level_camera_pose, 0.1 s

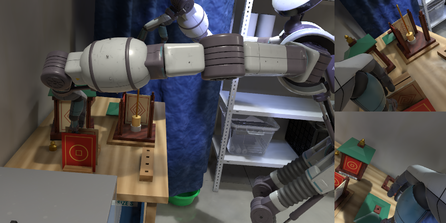R -41 279 1515, 0 100 0, -100 0 -2, 55, tips 21 20 153, 30 96 155, 6 96 155. L -255 465 994, 0 100 0, 2 0 -100, 17, tips 21 -39 153, 30 -77 155, 6 -77 154. Base. Camera 1410, 4 35 93, 100 -10 0
R490570629500600500400500498055t500500500i500500500m500500500 L436616498500600500502500400017t500500500i500500500m500500500 B500500500

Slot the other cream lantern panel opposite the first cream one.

L436616498500600500502500400014t500498500i500503500m500503500
